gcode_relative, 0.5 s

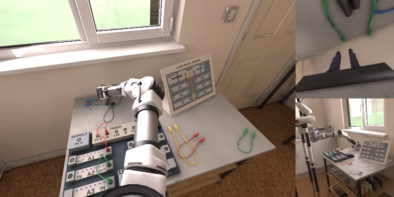R 996 -42 62, 69 -44 -58, 53 85 -1, 26. Base. Camera 249 -23 668, 70 -20 -69, -28 -96 0

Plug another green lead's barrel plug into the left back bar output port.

G91 G1 X6.0 Y-3.2 Z-19.3
